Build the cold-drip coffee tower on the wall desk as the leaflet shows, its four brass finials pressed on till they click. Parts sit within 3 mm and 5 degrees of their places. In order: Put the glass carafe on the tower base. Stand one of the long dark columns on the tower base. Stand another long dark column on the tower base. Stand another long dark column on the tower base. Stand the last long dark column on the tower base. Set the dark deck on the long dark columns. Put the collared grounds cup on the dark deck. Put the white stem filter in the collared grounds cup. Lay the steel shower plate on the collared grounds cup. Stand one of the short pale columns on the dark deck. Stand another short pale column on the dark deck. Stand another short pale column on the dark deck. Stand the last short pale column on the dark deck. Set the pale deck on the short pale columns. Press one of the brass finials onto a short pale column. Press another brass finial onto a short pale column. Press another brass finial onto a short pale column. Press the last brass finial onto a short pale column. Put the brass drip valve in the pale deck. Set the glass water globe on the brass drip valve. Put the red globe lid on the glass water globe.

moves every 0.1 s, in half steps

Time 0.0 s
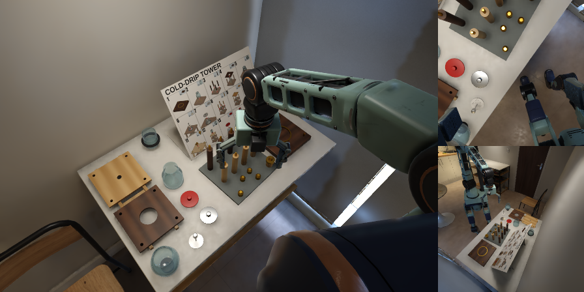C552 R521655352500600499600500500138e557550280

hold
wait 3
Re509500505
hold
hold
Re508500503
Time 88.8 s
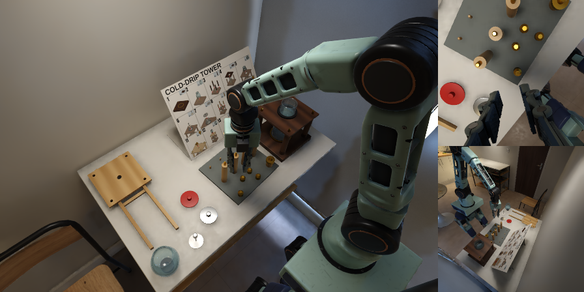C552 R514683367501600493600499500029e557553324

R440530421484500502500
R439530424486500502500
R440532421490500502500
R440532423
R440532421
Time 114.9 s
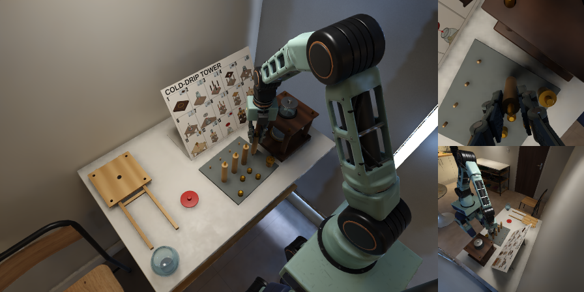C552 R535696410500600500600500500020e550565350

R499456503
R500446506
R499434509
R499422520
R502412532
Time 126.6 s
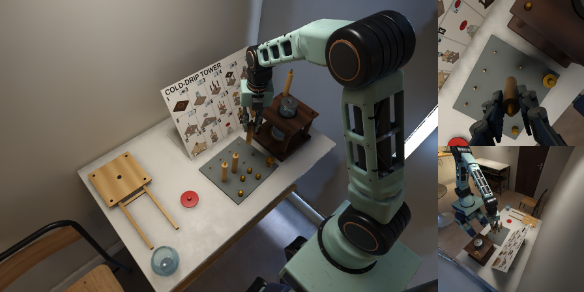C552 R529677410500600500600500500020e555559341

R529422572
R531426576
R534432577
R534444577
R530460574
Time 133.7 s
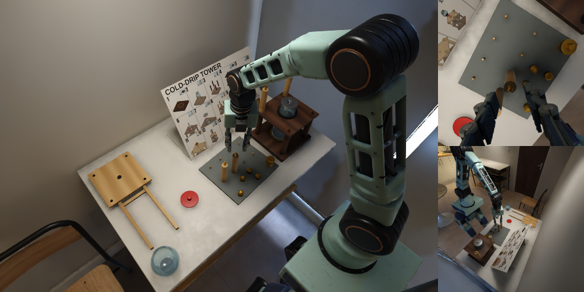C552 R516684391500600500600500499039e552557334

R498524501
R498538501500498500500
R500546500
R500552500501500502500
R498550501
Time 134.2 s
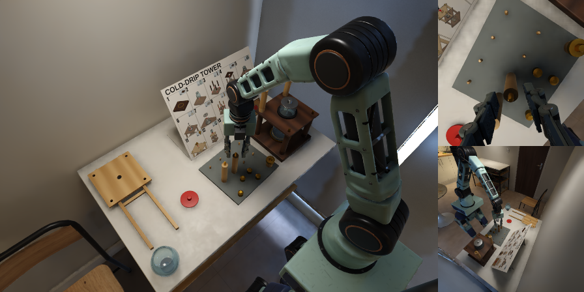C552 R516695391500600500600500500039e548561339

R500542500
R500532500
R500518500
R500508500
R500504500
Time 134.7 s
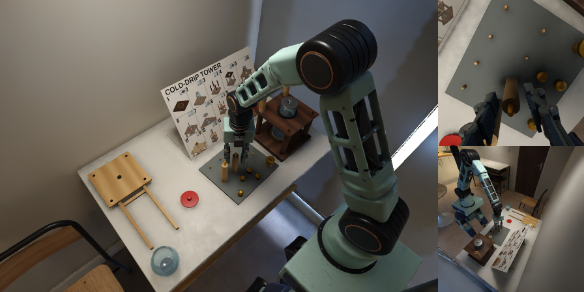C552 R516702391500600500600500500039e545564343

hold
hold
hold
R500498500500500500471
hold
R500500500
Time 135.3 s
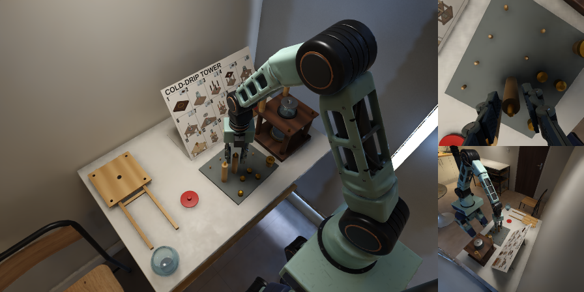C552 R516702391500600500600500500029e545564343

hold
hold
hold
R500498500
R500488500
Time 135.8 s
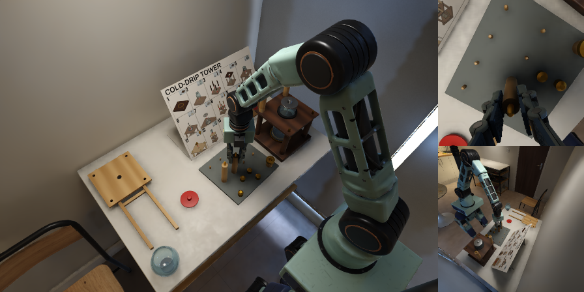C552 R516702391500600500600500500020e545564343

R500478500
R500468500
R503464501
R509460501
R518452501
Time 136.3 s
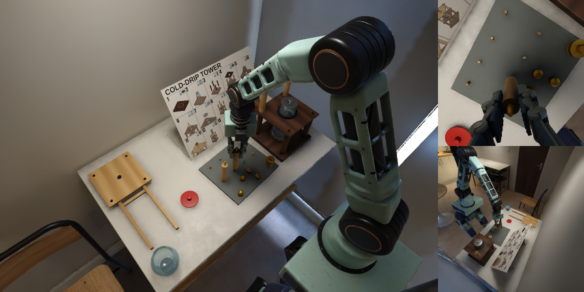C552 R516694391499600500600501500020e549560339

R531444502
R546436507
R558430511
R569426515
R576430521
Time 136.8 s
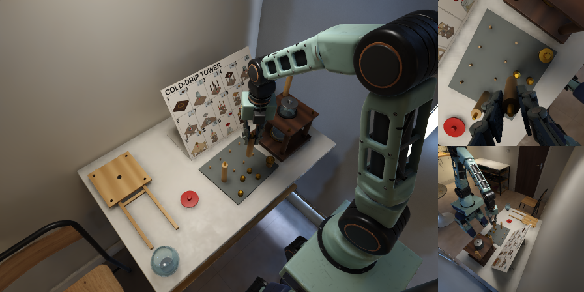C552 R530676393499600500600501500020e562553330

R578434527
R579440530
R581446534
R583452540
R584458546
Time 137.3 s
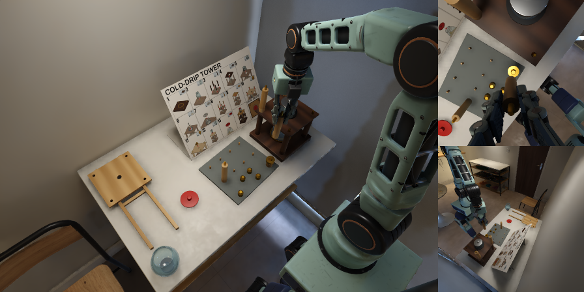C552 R552659402499600500600501500020e572551325

R586464551
R583472555500500496500
R581480562
R579488567
R577498572
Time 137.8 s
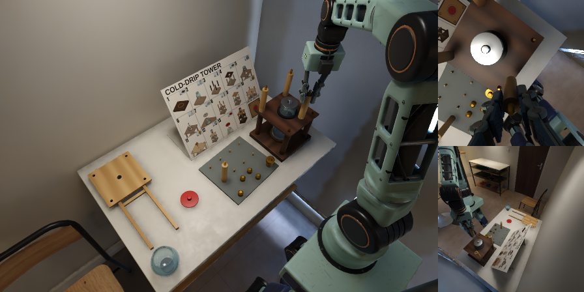C552 R574652418500600500600500500020e572553335

R573508572
R560516566
R544520555
R527522539
R514518524
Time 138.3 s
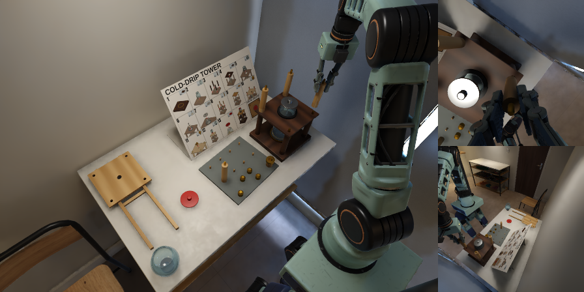C552 R589656434500600499600500500020e572561352

R506510510
hold
hold
hold
hold
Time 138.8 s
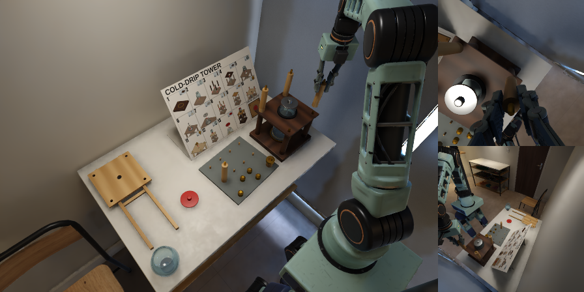C552 R590658436500600500600500500020e572561353

R498504496
R499506492
R498506490
R498506490
R498506490
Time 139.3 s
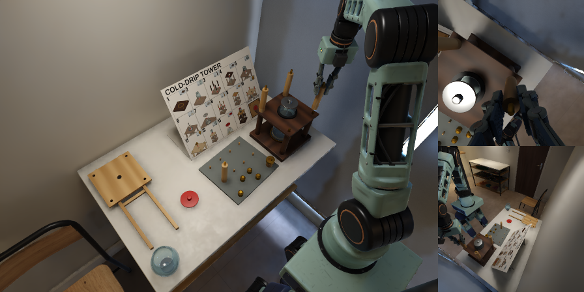C552 R589659434500600500600500500020e572561352

R499506492
R500506494
R499508498
R500510500
R500510500
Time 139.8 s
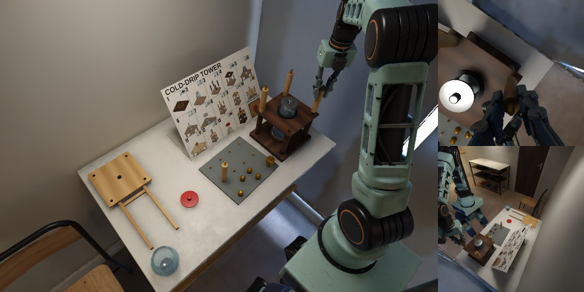C552 R589662432500600500600500500020e572560352

R500508500
R500508500
R500510500
R500510500
R500508500
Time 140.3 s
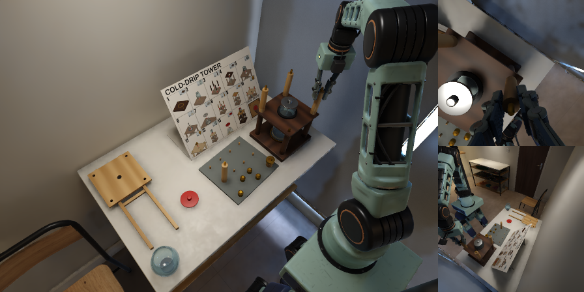C552 R589664432500600500600500500020e572561352

R500506500
R500506500
R500506500
R500504500
R500504500
R500506500
R500508500
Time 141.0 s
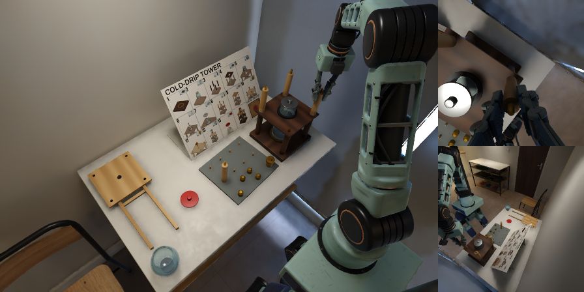C552 R589665432500600500600500500020e572561353

R500500500
hold
hold
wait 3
R500500500500500500516
hold
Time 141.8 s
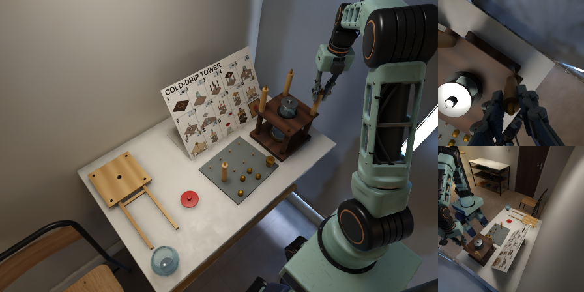C552 R589665432500600500600500500022e572561353

hold
hold
R498494501
R498482501
R500468500
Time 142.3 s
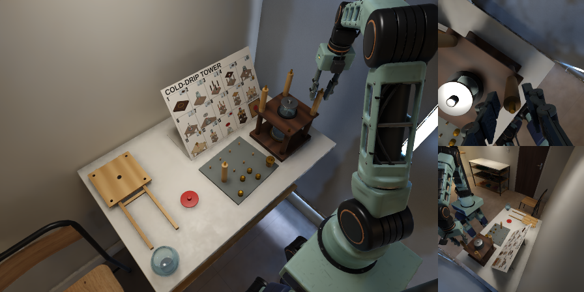C552 R589663432500600500600500500036e572561352

R502456499
R502450499
R500448500
R491452495
R477460486
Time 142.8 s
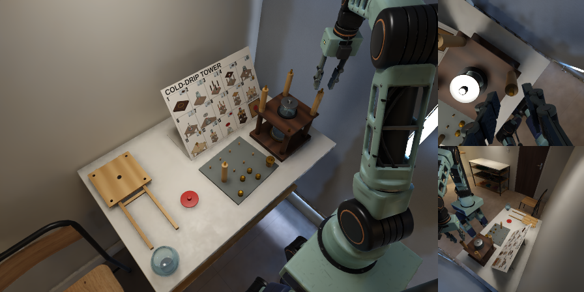C552 R588650432500600500600500500036e573558348

R459476474
R440494464
R427512459498500501503
R420522453
R417528450
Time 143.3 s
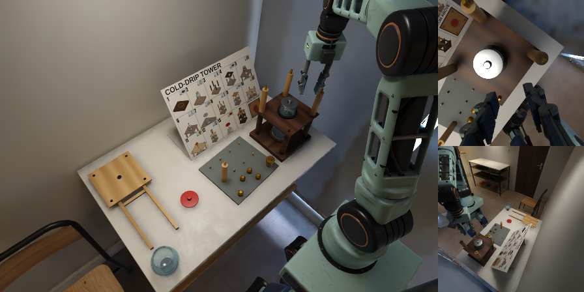C552 R572650422500600500600500500039e571554338

R416532448
R417534450
R417536450
R417538450
R419538451
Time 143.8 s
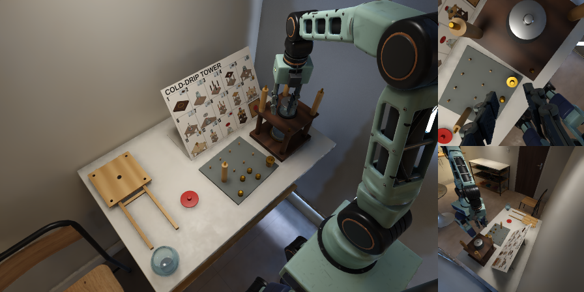C552 R549659408501600500600499500039e568552331

R419538451
R420538453
R420540453
R419542451499500503500
R421542450
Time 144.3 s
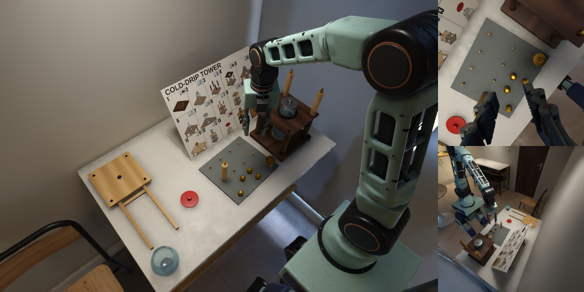C552 R527670395501600500600499500039e562553329

R419544451
R425542455
R434540460
R449534469
R463528478
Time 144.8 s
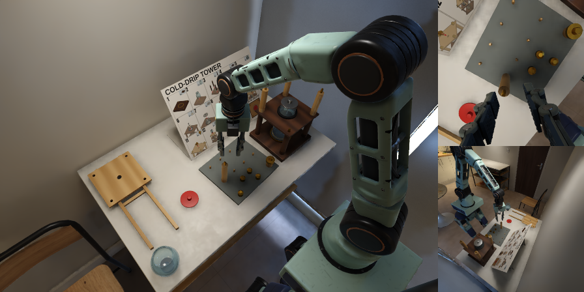C552 R510681384501600500600499500039e552556331

R479520487
hold
R499502498
hold
hold
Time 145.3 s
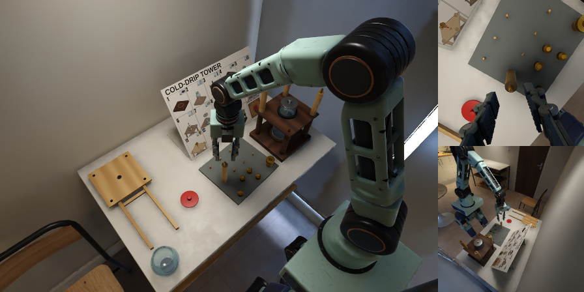C552 R506684381500600500600500500039e550557331

R501512502
R501528502
R500542500
R500548500501500502500
R500552500
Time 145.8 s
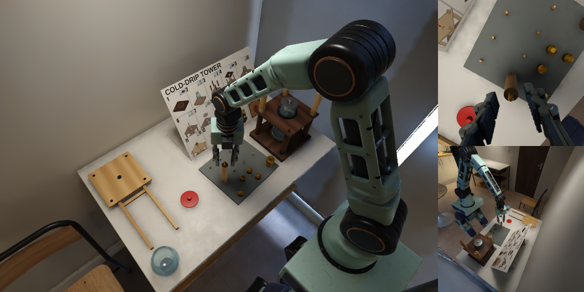C552 R506694381500600500600500500039e547560335

R500550500
R500540500
R500528500
R500516500
R500508500
